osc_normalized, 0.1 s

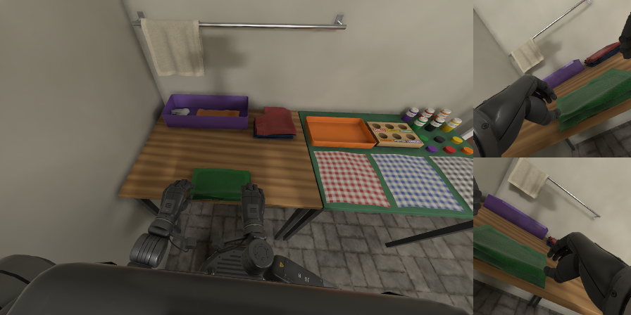R 329 2 853, 65 13 -75, 76 0 65, 20, tips 15 29 125, 21 64 125, 4 64 125, -13 65 122, -27 67 109. L 322 202 854, 65 -12 -75, -75 -1 -66, 20, tips 15 -29 125, 21 -65 126, 4 -64 125, -13 -65 121, -28 -67 109. Base. Head 5 52. Camera 70 7 1418, 60 5 -80, 9 -100 0

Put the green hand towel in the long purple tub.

[0.015, 0.006, -0.004, 0.000, 0.000, 0.000, 0.26, 0.000, -0.035, 0.000, 0.000, 0.035, 0.000, 0.000, 0.036, 0.000, 0.000, 0.026, 0.000, 0.000, 0.032, 0.000, 0.016, -0.004, -0.004, 0.000, 0.000, 0.000, 0.23, 0.000, 0.035, 0.000, 0.000, -0.035, 0.000, 0.000, -0.033, -0.002, 0.000, -0.036, 0.000, 0.000, -0.033, 0.000, 0.000, 0.000, 0.000, 0.000, 0.000]
